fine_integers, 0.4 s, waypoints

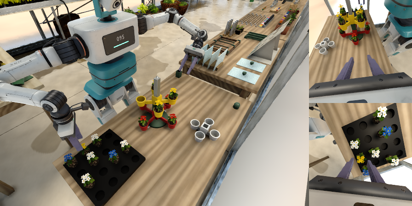R 274 -421 125, 0 0 -100, 86 -50 0, 53. L 360 334 175, 0 -71 -71, -100 0 0, 54. Base. Camera 787 -501 749, -46 56 -69, 77 64 0
27426,-42119,12539,27210,15633,25,5326,35977,33449,17513,17617,-17589,7305,5399,0,0,0

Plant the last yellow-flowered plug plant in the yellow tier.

27573,-42093,5456,27162,15732,-13,5326,35986,33446,17520,17615,-17590,7306,5399,-24,-1,0
